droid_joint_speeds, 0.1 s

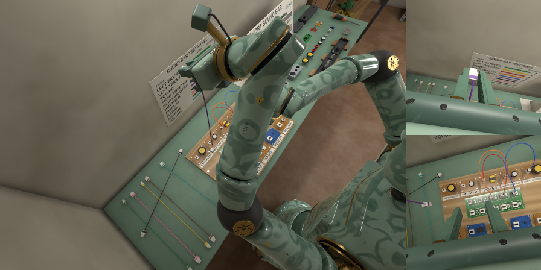R joints 142 5 -102 86 125 -89 97, 565 51 289, 49 9 -87, 18 -98 0, 44. L joints 138 20 -58 63 99 -130 -94, 647 210 578, 83 15 -54, 17 -99 -1, 17. Torso joints 193. Base. Camera 357 392 869, 40 -28 -87, -66 -75 -6

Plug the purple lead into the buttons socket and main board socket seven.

[0.00, 0.01, 0.00, 0.01, 0.00, 0.00, 0.00, 0.60, 0.11, -0.54, -0.07, -0.47, -0.19, 0.12, 0.05, 1.00, 0.000, 0.000, 0.000, 0.00]
